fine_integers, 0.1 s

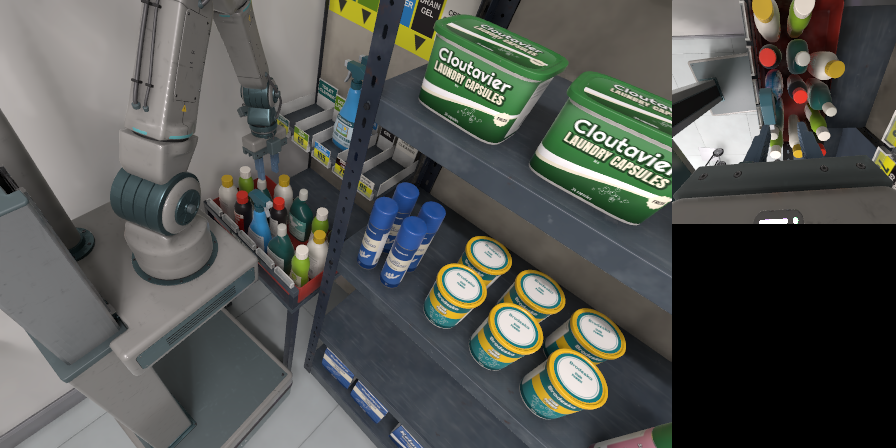R 396 82 338, -1 -13 -99, 100 -3 0, 38. Base. Camera -126 -469 1000, 58 34 -75, 63 -77 14
39583,8181,33826,21885,21195,-1523,3793,0,0,0

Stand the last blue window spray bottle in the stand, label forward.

37098,8540,30131,21866,21215,-1532,3793,-4,0,-3
